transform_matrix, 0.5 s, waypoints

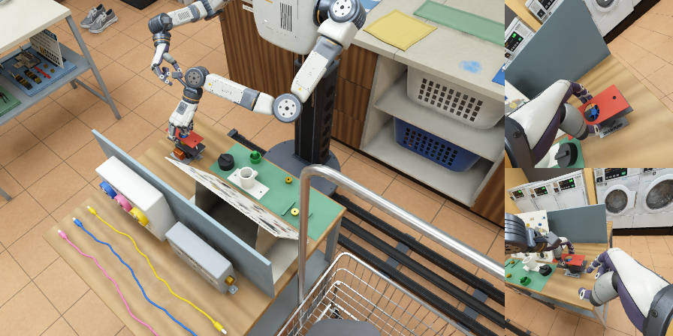R 433 -270 187, 0 74 -67, 100 0 0, 21, tips 15 22 124, 15 72 125, 6 43 75, -10 40 67, -21 39 60. L 558 -112 99, 2 0 -100, -100 0 -2, 54, tips 15 -13 125, 23 -82 126, 6 -82 125, -10 -43 56, -22 -42 51. Base. Camera 1074 786 1146, -41 -45 -79, -65 75 -8
right matrix: -0.003 1.000 0.004 0.433 0.670 -0.001 0.743 -0.270 0.743 0.005 -0.670 0.187; gripper: 0.021; thumb: 0.015 0.022 0.124; index: 0.015 0.072 0.125; middle: 0.006 0.043 0.075; ring: -0.010 0.040 0.067; little: -0.021 0.039 0.060
left matrix: 0.000 -1.000 0.021 0.558 -1.000 0.000 -0.001 -0.112 0.001 -0.021 -1.000 0.099; gripper: 0.054; thumb: 0.015 -0.013 0.125; index: 0.023 -0.082 0.126; middle: 0.006 -0.082 0.125; ring: -0.010 -0.043 0.056; little: -0.022 -0.042 0.051
base: 0.000 0.000 0.000

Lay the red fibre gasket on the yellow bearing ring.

right matrix: -0.003 1.000 0.004 0.433 0.670 -0.001 0.743 -0.270 0.743 0.005 -0.670 0.188; gripper: 0.022; thumb: 0.015 0.021 0.124; index: 0.015 0.073 0.125; middle: 0.006 0.044 0.075; ring: -0.010 0.040 0.066
left matrix: -0.001 -1.000 0.018 0.560 -1.000 0.001 -0.017 -0.112 0.017 -0.018 -1.000 0.088; gripper: 0.039; thumb: 0.016 -0.025 0.124; index: 0.023 -0.075 0.125; middle: 0.006 -0.075 0.124; little: -0.021 -0.041 0.052
